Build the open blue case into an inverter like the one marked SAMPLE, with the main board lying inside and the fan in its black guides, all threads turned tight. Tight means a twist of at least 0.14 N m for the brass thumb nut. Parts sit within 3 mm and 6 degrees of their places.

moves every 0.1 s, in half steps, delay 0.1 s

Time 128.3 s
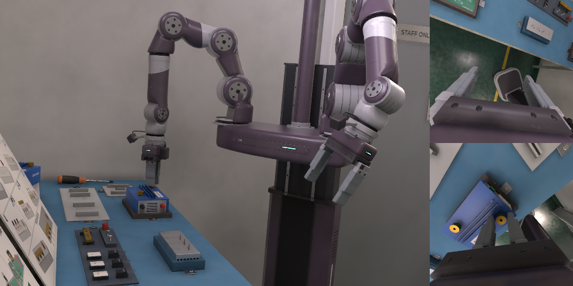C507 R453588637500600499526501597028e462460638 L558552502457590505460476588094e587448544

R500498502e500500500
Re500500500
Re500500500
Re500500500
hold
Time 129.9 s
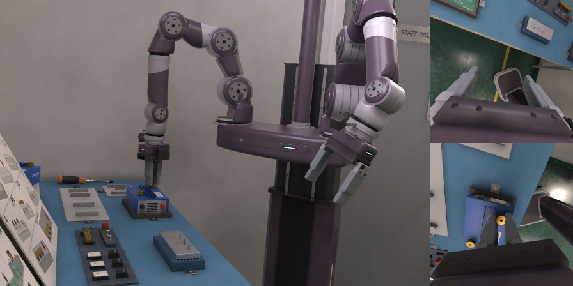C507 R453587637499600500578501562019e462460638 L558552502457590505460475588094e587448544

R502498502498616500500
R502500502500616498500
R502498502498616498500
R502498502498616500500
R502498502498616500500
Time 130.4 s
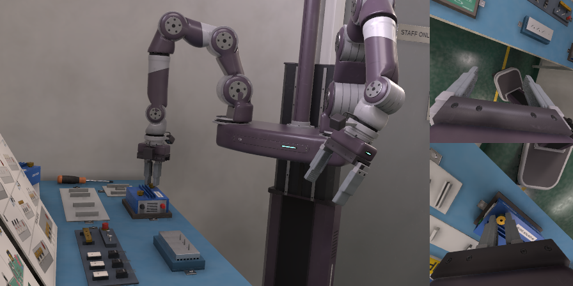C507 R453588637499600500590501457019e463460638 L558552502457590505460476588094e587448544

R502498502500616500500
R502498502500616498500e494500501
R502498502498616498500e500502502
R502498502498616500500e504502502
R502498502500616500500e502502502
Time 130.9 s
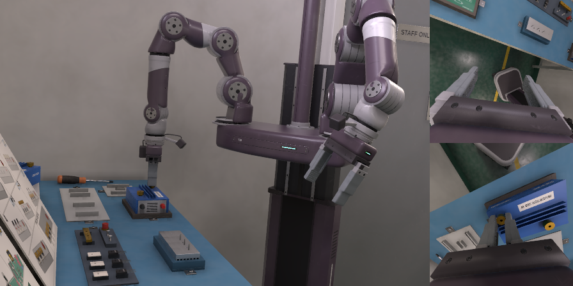C507 R453588637499600500500500400019e463461638 L558552502457590505460476588094e587449544

R502498502500616500500e500502502
R502498502498616500500e500500500
R502498502498616500500e500500502
R502498502498614500500e500500500
R502498502498616500500e500500500
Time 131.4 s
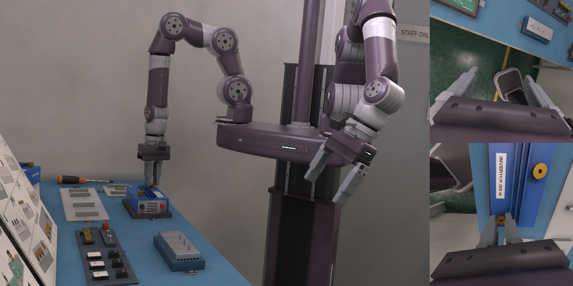C507 R453588637499600500410499456019e463461638 L558552502457590505460476588094e587449544

R502498502498616500500e500500500
R502500502500616500500e500500500
R502500502500616500500e498500498
R502500502500614500500e498500500
R502500502498580500500e500500500
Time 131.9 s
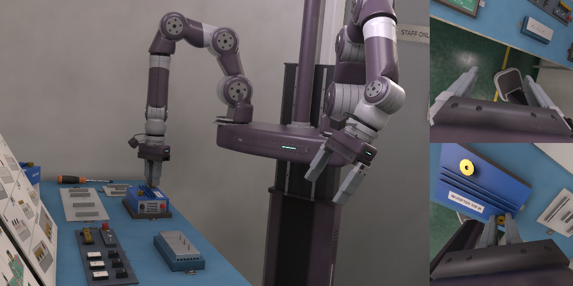C507 R453588637499600500421499562019e463461638 L558552502457590505460476588094e587449544

R502498502500534500500e435496490
Re435496488
Re433496489
hold
hold
R502498502500500500510
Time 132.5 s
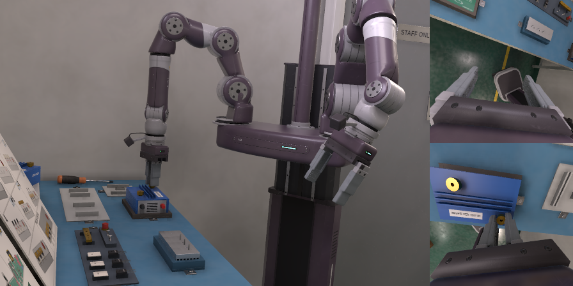C507 R453588637499600500439500579019e463461638 L558552502457590505460476588094e587449544

R502498502500500500509
R502498502500500500500
R500500500
R500500500500498500500
R500498502500464500500
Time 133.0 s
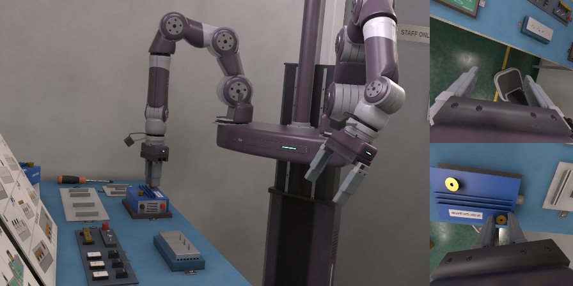C507 R453588637499600500440500580028e463461638 L558552502457590505460476588094e587449544

R500498502500416500500
R500498502500390500500
R502498502500384500500
R502498502500384500500
R500498500500384500500
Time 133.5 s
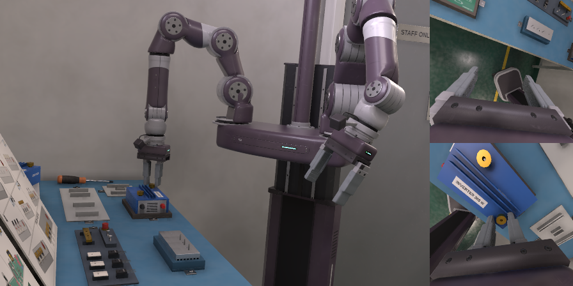C507 R453588637500600500401500516028e463461638 L558552502457590505460476588094e587449544

R502500500500384500500
R502500502500384500500
R500498502500384500500
R502498502500384500500
R502498502500384500500
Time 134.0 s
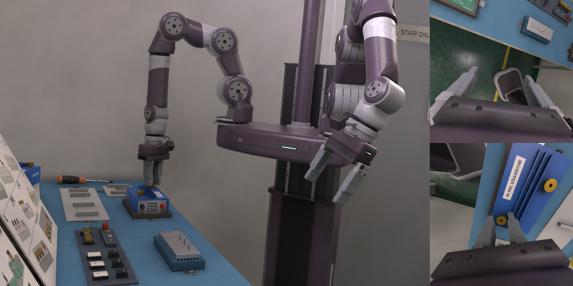C507 R453588637499600500443500418028e463461638 L558552502457590505460476588094e587449544

R502498502500384500500
R502500502500384500500
R500500502500384502500
R502498502500386502500
R502498502500386500500
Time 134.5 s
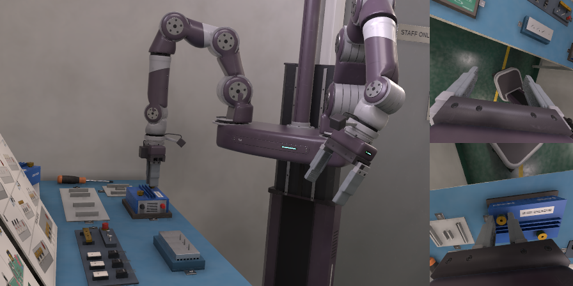C507 R453588637499600499549500413028e464461638 L558552502457590505460476588094e587449544

R502498502502384500500
R500498502500384502500
R502500502500384500500e498500500 Le500500498
R500500500500384500500
R500498500500384500500e500500500 Le500500498
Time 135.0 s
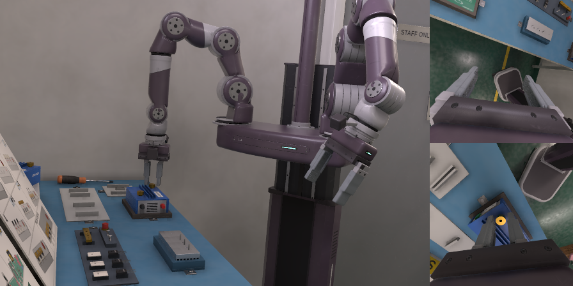C507 R453588637499600500600501505028e465461638 L558552502457590505460475588094e587449544

R502498502500386500500e500498502
R502498502500396500500e500498502
R500498502500406500500
R500498502500416500500
R500498502500448500500
